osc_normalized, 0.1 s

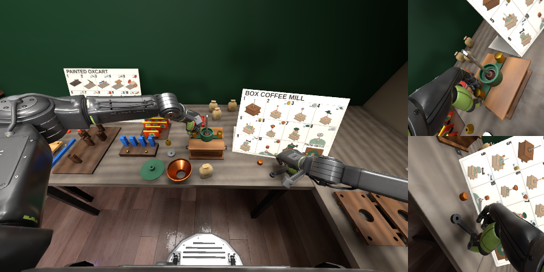R 409 -350 30, 11 -30 -95, 94 33 0, 16, tips 18 25 107, 17 68 108, 6 44 74, -10 40 66, -21 39 60. L 545 50 116, 0 2 -100, -85 53 1, 21, tips 15 -29 124, 24 -65 125, 6 -64 126, -10 -40 65, -21 -39 59. Base. Head 0 47. Camera 102 -1 558, 69 0 -73, 0 -100 0

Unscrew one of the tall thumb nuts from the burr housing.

[0.000, 0.000, 0.000, 0.000, 0.000, 0.000, 0.67, 0.000, 0.000, 0.000, 0.000, 0.000, 0.000, 0.000, 0.000, 0.000, 0.000, 0.000, 0.000, 0.000, 0.000, 0.000, 0.006, -0.004, 0.003, -0.003, -0.003, 0.035, 0.64, 0.000, 0.000, 0.000, 0.002, -0.018, 0.001, 0.000, 0.010, 0.000, 0.000, 0.000, 0.000, 0.000, 0.000, 0.000, 0.000, 0.000, 0.000, 0.000, 0.000]
